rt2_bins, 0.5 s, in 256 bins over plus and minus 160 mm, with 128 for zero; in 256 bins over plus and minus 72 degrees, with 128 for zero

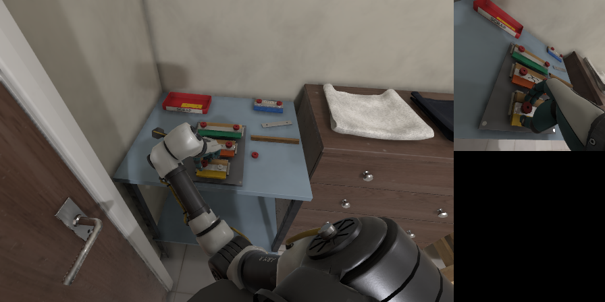R 487 -311 56, -1 0 -100, 45 -89 0, 32, tips 15 23 124, 24 70 125, 6 70 125, -10 40 59, -22 41 53. Base. Head -39 44. Camera 69 -55 611, 53 -45 -71, -63 -77 2

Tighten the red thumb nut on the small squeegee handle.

0 128 128 128 129 128 225 160 128 128 128 128 128 128 128 128 129 128 128 131 129 126 131 128 128 128 128 128
